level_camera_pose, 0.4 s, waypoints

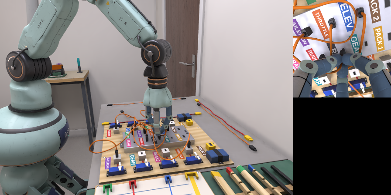R 27 303 573, 0 100 0, 77 0 -64, 2, tips 0 -8 147, 8 4 147, -8 5 148. Base. Camera 367, -1 31 95, 100 4 0
R507576393500600500577500436002t500500500i500500500m500500500 B500500500

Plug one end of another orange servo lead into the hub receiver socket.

R508577394500600500564500423000t500501498i499500500m503498498
